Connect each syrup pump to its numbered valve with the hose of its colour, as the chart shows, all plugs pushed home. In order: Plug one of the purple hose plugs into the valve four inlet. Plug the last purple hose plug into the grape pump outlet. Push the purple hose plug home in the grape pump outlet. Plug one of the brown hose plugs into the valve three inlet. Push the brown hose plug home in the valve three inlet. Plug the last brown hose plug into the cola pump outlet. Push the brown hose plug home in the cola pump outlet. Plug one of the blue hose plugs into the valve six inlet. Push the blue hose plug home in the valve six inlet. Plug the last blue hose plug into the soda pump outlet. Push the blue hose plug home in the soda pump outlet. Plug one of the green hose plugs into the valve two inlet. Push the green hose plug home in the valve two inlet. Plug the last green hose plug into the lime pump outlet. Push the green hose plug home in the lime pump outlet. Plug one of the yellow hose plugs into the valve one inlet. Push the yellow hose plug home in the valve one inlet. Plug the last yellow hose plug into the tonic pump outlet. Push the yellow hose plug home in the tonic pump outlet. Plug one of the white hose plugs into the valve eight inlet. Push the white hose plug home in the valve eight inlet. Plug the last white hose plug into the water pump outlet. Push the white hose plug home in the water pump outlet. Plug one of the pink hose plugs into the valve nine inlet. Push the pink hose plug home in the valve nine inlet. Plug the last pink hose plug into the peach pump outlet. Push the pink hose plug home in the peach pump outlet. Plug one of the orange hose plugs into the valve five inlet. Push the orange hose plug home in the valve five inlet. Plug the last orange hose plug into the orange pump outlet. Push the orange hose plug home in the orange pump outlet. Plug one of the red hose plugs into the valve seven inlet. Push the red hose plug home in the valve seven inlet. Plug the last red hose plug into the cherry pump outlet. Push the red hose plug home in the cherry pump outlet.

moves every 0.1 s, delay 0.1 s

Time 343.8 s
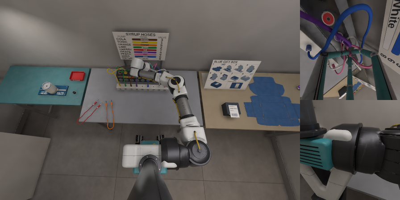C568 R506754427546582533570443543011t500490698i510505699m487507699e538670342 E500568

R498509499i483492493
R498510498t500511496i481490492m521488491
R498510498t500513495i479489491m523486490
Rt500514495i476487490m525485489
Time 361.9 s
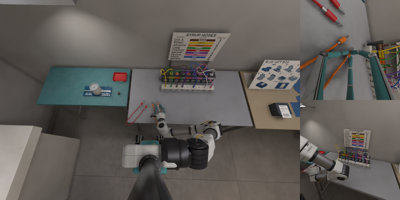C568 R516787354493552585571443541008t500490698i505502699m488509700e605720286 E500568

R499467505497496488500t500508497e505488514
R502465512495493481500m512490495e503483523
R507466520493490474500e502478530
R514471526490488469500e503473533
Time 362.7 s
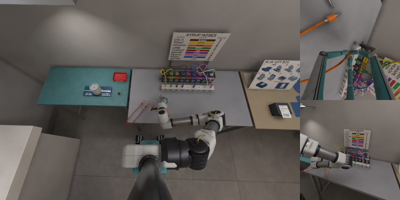C568 R525770366507566575524426563008t500489698i505502699m488508700e607707300 E500568

R531479516484482468500e512459521
R533480511483481469500e513458517
R533481508482480470500t500510497i489496496m513489495
R535484507481480471500t500511496i488495495m515488494
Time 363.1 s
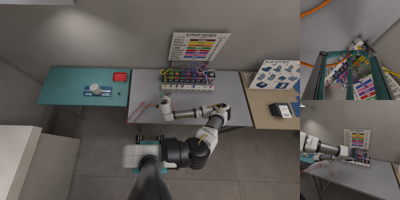C568 R538763371519575564479440577008t500489698i505502699m487507700e611691309 E500568

R535487507480479472500t500509497i491496496m512490495
R535490507478479473500
R536493507478478474500t500510496m514490494
R538495507477478476500t500509497i492496497m513491495e509467504
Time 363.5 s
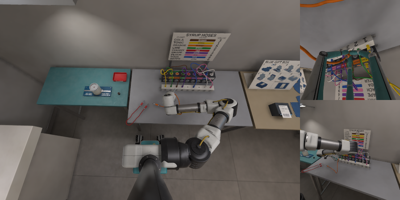C568 R551760373530581551445471578008t500489698i504502698m487507700e613680312 E500568

R540496506476478477500e509469502
R545497507475478479500e510470499
R548497508475478480500e510472497
R554499514478480483500e512476493
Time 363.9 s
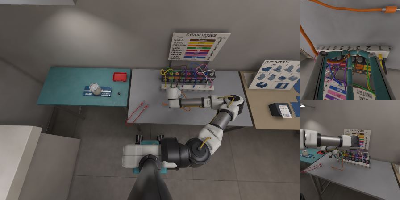C568 R564760374538584539425503566008t500489698i505502699m487507700e615672313 E500568

R556500522482484487500e512481491
R552504532488490492500e508487494
R542506540
R530508542t500508497i489494495m515492494
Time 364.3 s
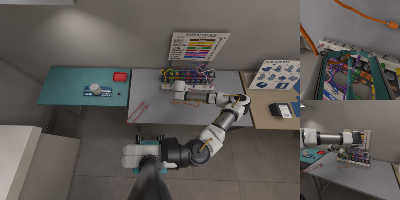C568 R584761384544585529417526549008t500489698i505502699m487507700e618665311 E500568

R520507540t500509497i488494495m516491494
R512506532501500500500t500510497i486493494m517490493
R507504524t500512496i485492493m518489492
R503501513t500508497i489495495m514491494
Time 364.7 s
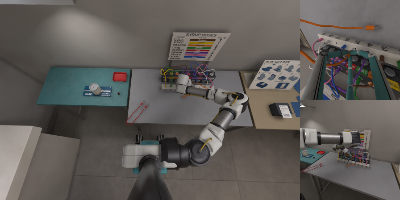C568 R589764395544585529417527549008t500489698i504501699m488508699e615666314 E500568

Rm513491495
R499499501
Rt500509497m512491495
hold
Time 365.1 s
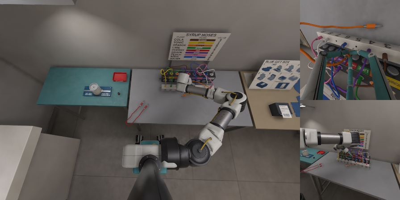C568 R590764397544585529417526549008t500488698i505501698m488508699e615666314 E500568

hold
hold
hold
hold
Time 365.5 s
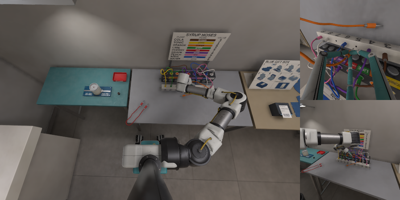C568 R590764397544585529417526549008t500488698i505501698m488508699e615666314 E500568

hold
hold
hold
R499501500498500501500
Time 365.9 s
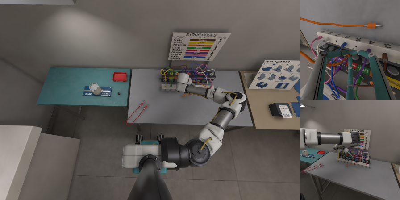C568 R590765397544585529417526549008t500488698i505501698m488508699e615666314 E500568

R498503501495500502500
R497505502494500503500
R496505503494500503500
R497506501495500502500
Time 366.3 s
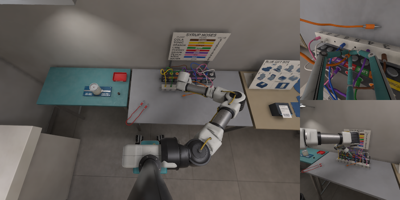C568 R589767398542588524416527547008t500488698i505501698m488508699e613666316 E500568

R498506500
R498506499
R499505499m511490495
R499503499
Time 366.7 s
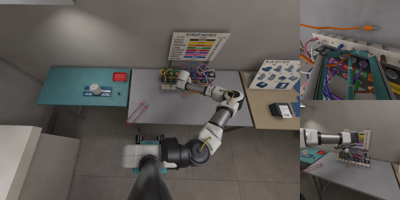C568 R589769398541589522416527547008t500488698i505501698m488508699e612667317 E500568

hold
hold
hold
hold
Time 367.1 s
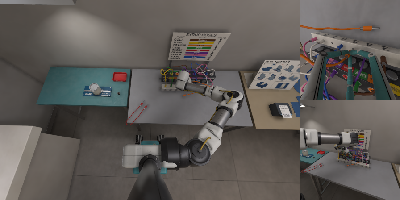C568 R589770398541589522416527547008t500488698i504501698m488507699e612667317 E500568

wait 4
Rt500512496i487494494m515489494
R498499498t500513496i486494494m516489494
R498502498
R498505497m516488493
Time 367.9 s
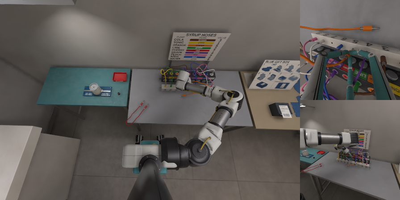C568 R589770398541589522416527547007t500489698i504501698m488508700e612667317 E500568

R498507498
R498508498e497502502
Rt500514495i483492492m521488491
R499506499t500516494i482491491m524487490
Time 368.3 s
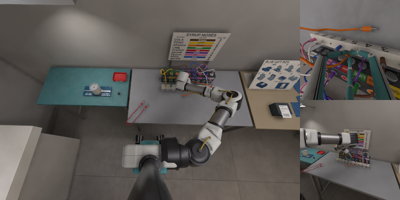C568 R588772398541588522416527547007t500489698i503501698m487507699e612668318 E500568

Rt500517493i480490489m526486488
hold
Ri482491491m523485489
Rt500512496i487493494m512488494
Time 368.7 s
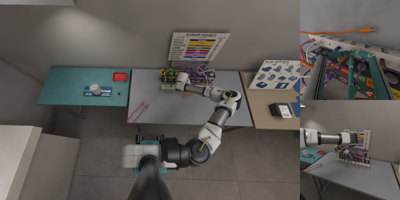C568 R588774398541589522416527547000t500492697i499499695m497506696e611669318 E500568

Rt500506498i493497498m505492497
Rt500494502i513508504m490501503
Rt500489502i517511504m482504503
R499499499t500487502i518512503m484504502
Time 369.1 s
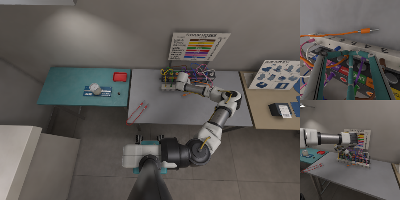C568 R588774398541589522416527547006t500488698i505502698m493508698e611669318 E500568

Rt500490501m489504501
Rt500496500m498502500
Rt500499500
Rt500501500m501500500
